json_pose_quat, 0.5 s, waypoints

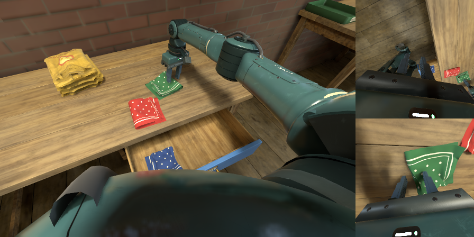R 647 -265 847, 2 13 -99, -27 95 12, 42. L 281 347 1094, 7 -5 -100, 83 -55 9, 29. Base. Head -25 52. Camera 97 -32 1306, 56 -26 -79, -42 -91 0
{"right": {"position": [0.647, -0.265, 0.847], "rotation": [0.020, -0.138, 0.988, 0.063], "gripper": 0.042}, "left": {"position": [0.281, 0.347, 1.094], "rotation": [0.040, 0.879, 0.475, 0.020], "gripper": 0.029}, "base": [0.000, 0.000, 0.000], "head": [-0.437, 0.906]}

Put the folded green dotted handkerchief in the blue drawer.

{"right": {"position": [0.647, -0.265, 0.836], "rotation": [0.020, -0.137, 0.988, 0.063]}, "left": {"position": [0.281, 0.348, 1.094]}}
